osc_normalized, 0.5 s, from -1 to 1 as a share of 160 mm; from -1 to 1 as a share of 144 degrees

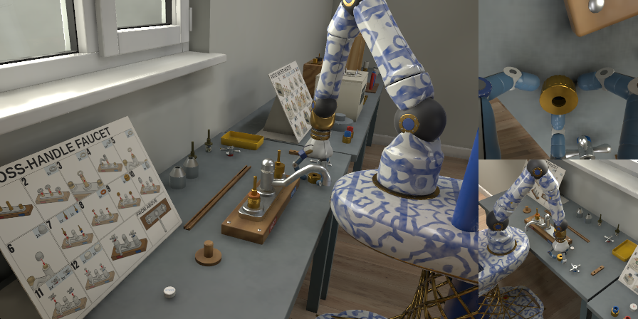R 317 -188 3, 0 0 -100, 63 -77 0, 48, tips 0 -32 133, 28 16 133, -28 16 133. Base. Camera 127 1008 556, 33 -86 -38, -93 -37 5

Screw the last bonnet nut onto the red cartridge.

[0.000, 0.000, 0.000, 0.000, 0.000, 0.000, 0.46, 0.000, 0.027, 0.004, -0.036, -0.015, -0.001, 0.035, -0.022, 0.002, 0.000, 0.000, 0.000]
